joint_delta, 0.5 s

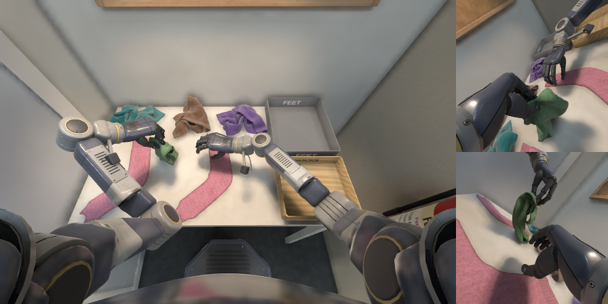R joints 21 32 -64 59 107 -45 -91, 494 89 865, 12 56 -82, 17 80 57, 50, tips 15 14 125, 21 79 126, 4 79 125, -13 80 122, -27 82 110. L joints -8 25 47 99 36 -109 -72, 470 236 980, 17 -20 -96, -62 74 -27, 4, tips 17 -33 126, 21 -52 126, 4 -52 126, -12 -47 122, -27 -49 109. Torso joints 662. Base. Head 0 58. Camera 102 0 1509, 53 0 -85, 0 -100 0

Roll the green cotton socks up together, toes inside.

R500500500500500500500499t500500500m500500500l500500500 L499493500506502497501496t499483495i500511496m501504498r500500499l500499500 B500500500
